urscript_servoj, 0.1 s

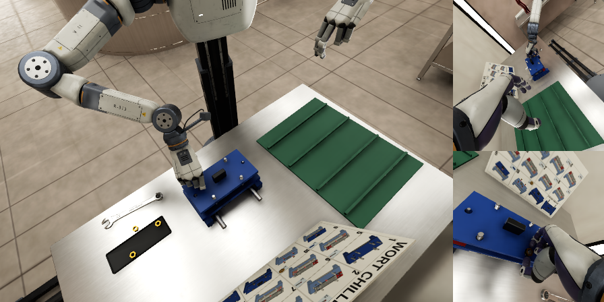R joints 67 57 -99 114 28 -55 75, 508 -216 84, -1 -1 -100, 99 11 -1, 14, tips 17 27 106, 17 67 107, 7 44 73, -10 41 62, -22 40 57. L joints 106 83 -95 129 114 -63 -25, 388 243 347, 0 0 -100, -37 93 0, 70, tips 15 -5 125, 24 -89 125, 6 -89 125, -10 -40 66, -22 -40 59. Torso joints 840. Base. Camera 898 -171 745, -57 9 -82, 29 95 -10
servoj([1.1649, 0.9876, -1.7299, 1.9932, 0.4834, -0.9597, 1.3015]) # right
rq_move(218) # right
set_thumb([0.017, 0.027, 0.106]) # right
set_index([0.017, 0.067, 0.107]) # right
set_middle([0.007, 0.044, 0.073]) # right
set_ring([-0.010, 0.041, 0.062]) # right
set_little([-0.022, 0.040, 0.057]) # right
servoj([1.8579, 1.4494, -1.6549, 2.2444, 1.9813, -1.1083, -0.4330]) # left
rq_move(70) # left
set_thumb([0.015, -0.005, 0.125]) # left
set_index([0.024, -0.089, 0.125]) # left
set_middle([0.006, -0.089, 0.125]) # left
set_ring([-0.010, -0.040, 0.066]) # left
set_little([-0.022, -0.040, 0.059]) # left
set_torso([0.840])
set_base([0.000, 0.000, 0.0000])

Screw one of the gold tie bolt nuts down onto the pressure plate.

servoj([1.2987, 1.0340, -1.8689, 1.9204, 0.7269, -0.6071, 0.8230]) # right
rq_move(220) # right
set_thumb([0.017, 0.027, 0.107]) # right
set_index([0.017, 0.068, 0.107]) # right
set_middle([0.007, 0.044, 0.074]) # right
set_ring([-0.010, 0.041, 0.064]) # right
set_little([-0.022, 0.040, 0.058]) # right
servoj([1.8583, 1.4489, -1.6545, 2.2422, 1.9826, -1.1100, -0.4344]) # left
rq_move(68) # left
set_index([0.024, -0.090, 0.125]) # left
set_middle([0.006, -0.090, 0.125]) # left
set_base([0.000, 0.000, 0.0001])
